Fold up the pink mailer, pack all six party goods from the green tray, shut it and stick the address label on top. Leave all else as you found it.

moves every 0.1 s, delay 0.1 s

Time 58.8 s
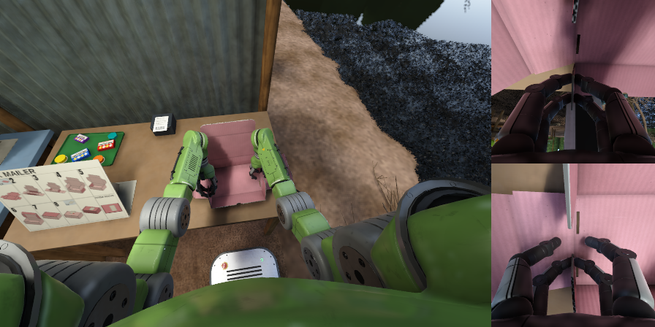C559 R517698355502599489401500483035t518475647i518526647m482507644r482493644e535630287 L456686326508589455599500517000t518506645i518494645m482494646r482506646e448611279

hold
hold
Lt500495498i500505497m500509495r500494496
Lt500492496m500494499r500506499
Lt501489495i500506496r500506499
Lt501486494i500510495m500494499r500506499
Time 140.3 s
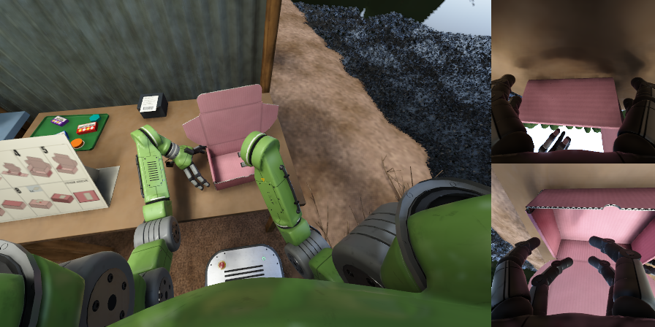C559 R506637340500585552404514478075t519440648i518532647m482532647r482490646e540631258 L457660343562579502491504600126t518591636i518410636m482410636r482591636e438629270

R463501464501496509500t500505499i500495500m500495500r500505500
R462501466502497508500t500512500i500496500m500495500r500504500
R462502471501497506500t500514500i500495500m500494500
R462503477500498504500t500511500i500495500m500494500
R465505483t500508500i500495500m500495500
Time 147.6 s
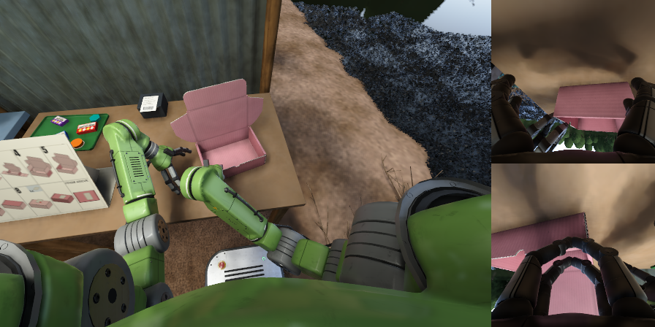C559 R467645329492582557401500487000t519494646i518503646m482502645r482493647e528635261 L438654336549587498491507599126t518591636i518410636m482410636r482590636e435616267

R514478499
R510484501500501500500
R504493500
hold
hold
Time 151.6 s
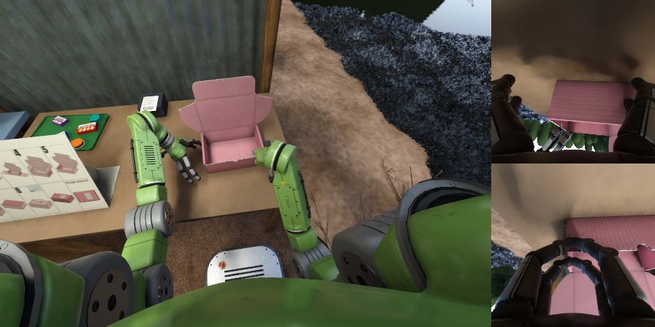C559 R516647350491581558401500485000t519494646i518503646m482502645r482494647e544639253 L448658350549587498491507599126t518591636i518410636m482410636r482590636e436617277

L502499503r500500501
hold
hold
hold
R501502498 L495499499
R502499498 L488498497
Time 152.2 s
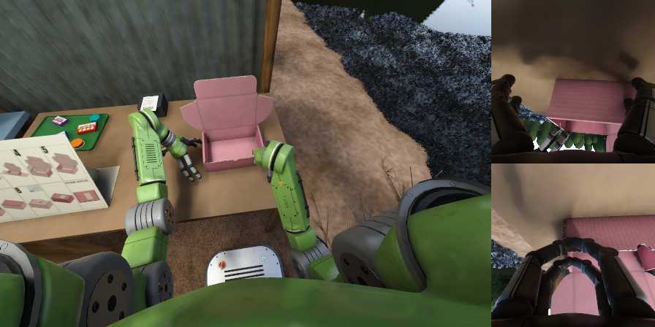C559 R516648350493581558401500487000t519494646i518503646m482502645r482494647e544639253 L448657351549587498491507599126t518591636i518410636m482410636r482591636e436617279

R503499499 L481494495500500504500
R504500499 L476490493499500508500r500500499
R503504499 L475484492498500512500
R502508500 L477480492498500513500
R501511501e501502499 L482477495498500513500e503470500
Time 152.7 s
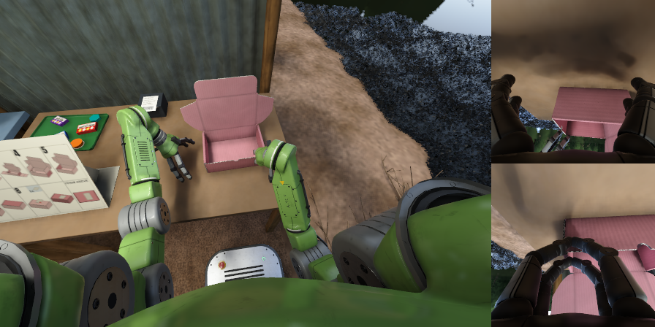C559 R517647349493582557401500487000t519494646i518503646m482502645r482493647e544639253 L438654348540591497490507599126t518591636i518410636m482410636r482590636e435612278

R501514501e500503499 L488478497497500513500e504469500
R501516502e501504499 L494482499497500511500e506475501
R501517502e500505499 L498487500498500508500e505483500
R501516502 L500493501499500505500
Rm500466477
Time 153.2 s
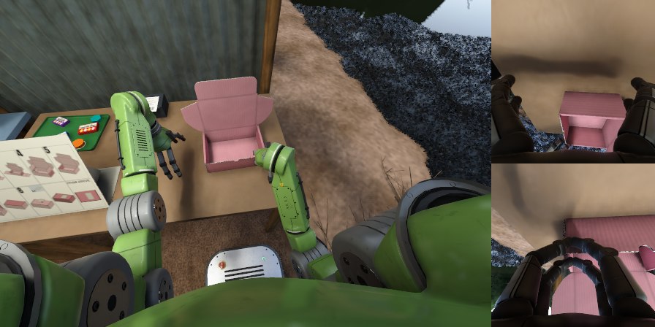C559 R517649351493580559401501487000t519494646i518503646m482504645r482495646e544641254 L431645347522597495488508599126t518591636i518410636m482410636r482591636e436601279

Rr500536476
hold
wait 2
L501501503
L501502505
hold
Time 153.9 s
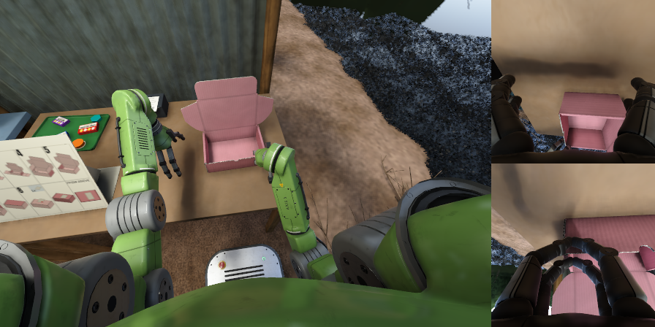C559 R517649351493580560401501488000t519494646i518503646m482504645r482495646e544641254 L431644348520598495488508599126t518591636i518410636m482410636r482591636e437600279

hold
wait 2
R501513502 L501498502
R501507502e501490498 L501493502
R501500502e501482498 L501486502
R501490502e501477498 L501480501
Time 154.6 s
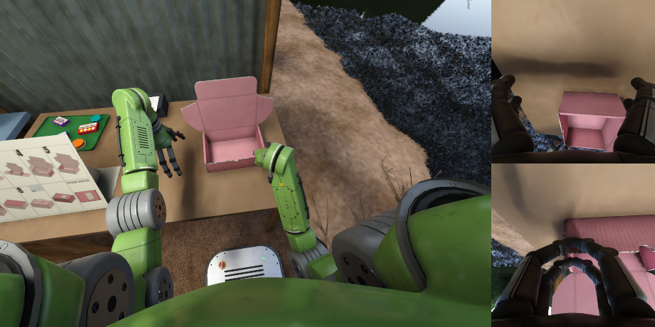C559 R517650350493581559401501487000t519494646i518503646m482504645r482495646e544641253 L431644348520598494488508599126t518591636i518410636m482410636r482591636e437600279

R501479500r500537474e500475500 L500475499e500475500
R500469498e500471501 L500469498e500471500
R500466497e499471502 L500466497e500469501
R500469498e499473503 L501469498e500471502
R500474499e499476501 L500474499e500475502
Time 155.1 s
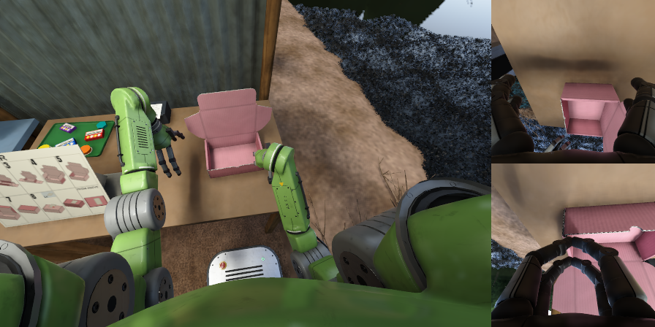C559 R517651350493582557401500487000t519494646i518503646m482502645r482493647e544639252 L431643347520598494488508599126t518591636i518410636m482410636r482591636e437599278

R501477500e500477501 L500478500e500477502
R501477500e500477501 L500477500e500477501
R500477500e500477500 L501477499e500477501
R500476499e500477500 L501476498e500477501
R500476498e500477500 L501476498e500477501
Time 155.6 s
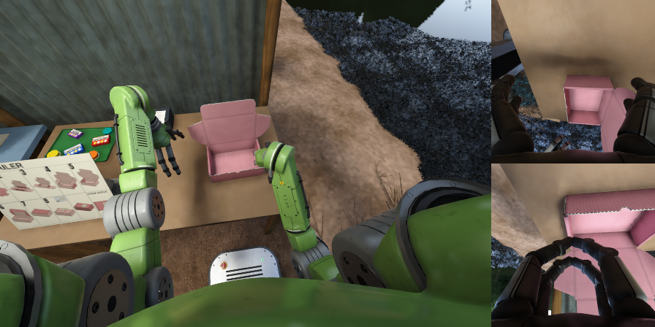C559 R517651350493582556401500487000t519494646i518503646m482502645r482493647e544639252 L431642347520598494488508599126t518591636i518410636m482410636r482591636e437598278

R501476499e500477500 L500476499e500477501
R501477500e500477500 L500477499e500477502
R500478500e500477500 L500478499e500478501
R500481499e501478498 L500481499e500480501
R500486498e501482497 L500486499e500485501
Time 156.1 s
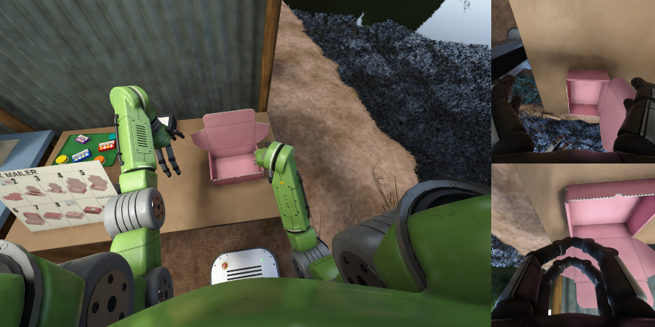C559 R517651350493582557401500487000t519494646i518503646m482502645r482493647e544639253 L431643347520598494488508599126t518591636i518410636m482410636r482591636e437598278

L501493499
R500498499
hold
hold
hold
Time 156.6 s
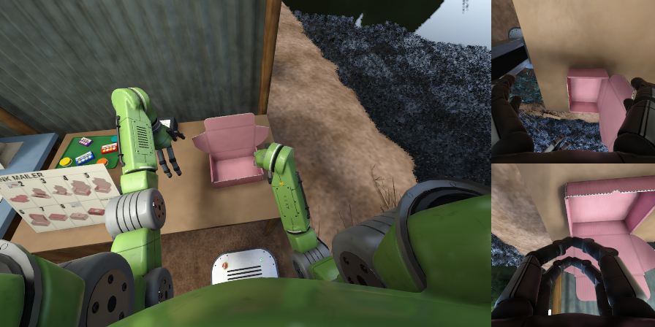C559 R517652350493582556401500487000t519494646i518503646m482502645r482493647e544639252 L431644348520598494488508599126t518591636i518410636m482410636r482591636e437599278

hold
L500499498t500498501i500501501m500501501r500498501
Lt500494505i500506505m500506505r500494505
Lt500489508i500512508m500512508r500489508
Lt500486509i500514509m500514509r500486509
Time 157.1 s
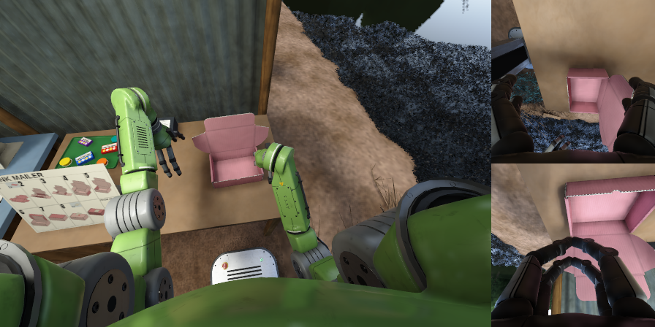C559 R517652350493582557401500487000t519494646i518503646m482502645r482493647e544639252 L431644347520598494488508599126t518587639i518412638m482412639r482588638e437599278

Li500511507m500511507r500488507
hold
hold
hold
R524496498500494496500 L501499499500498501500t500499500i500502500m500502500r500498500
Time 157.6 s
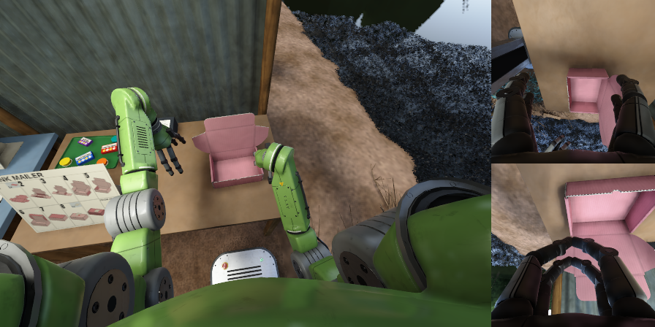C559 R517652350493582556401500487000t519494646i518503646m482502645r482493647e544639252 L431644347520598494488508599126t518574646i518425647m482425647r482574646e437599278

R547493498499489491500t500518489i500473483m500475484r500531480 L501499499500495502500t500493500i500507500m500507500r500493500
R559491497499486489500t500499497i500497495m500498496r500507493 L501499498500494503500t500488500i500512500m500512500r500488500
R559491497499486489500t500483500i500520500m500522501r500483498 L501499498500494503500t500488500i500511499m500510499r500488500
R559491498499486489500t499478501i500527501m500527502r500477499 L501499499500494502500t500491500i500511499m500510499r500489500
R558491498499485488500t500481502i500524503r500479502 L500500499500494502500t500494500i500511500m500510500r500489500
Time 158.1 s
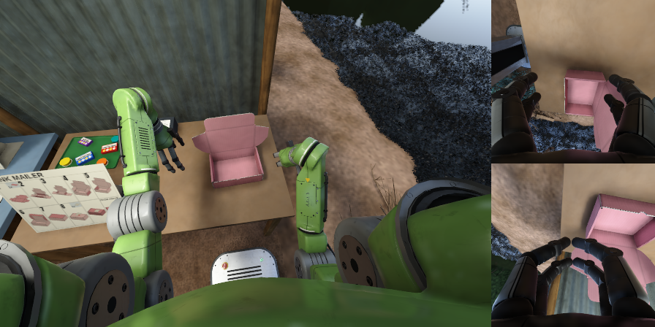C559 R541648349494584554407514467011t519484645i518511644m482512645r482487645e545638250 L431643347517599496479507598106t518561647i518439647m482438647r482561647e437600277

R557491498499485488500 L500500499500494502500t500496500i500512500m500512500r500488500
R558491498498486488500t500497500 L500499499500494503500t500495500i500506500m500505500r500495500
R558491498498486488500 L501499499500494503500t500493500i500505500m500504500r500496500
R558491497499486488500 L501499499500494503500i500501500m500501500r500499500
R556491494499486488500 L501500499500494502500t500497501i500513500m500512500r500488500
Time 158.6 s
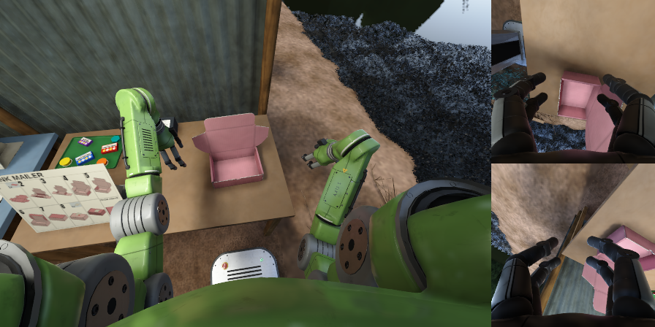C559 R571644348496586551423530443043t519470647i518530647m482529647r482471647e547634257 L431644347513599497469506595085t518552647i518451647m482449647r482549647e438602276

R553491490499486487500 L500499499500494502500t500501500i500501500m500502500r500499500
R548490483499486487500 L500499498500494502500t500499500i500501500m500501500r500499500
R543490476499486488500 L500499498500494503500t500497499i500495500m500497500r500504500
R539491470499486488500 L500499499500495503500
R537491467499486488500 L500500499500495502500i500498500
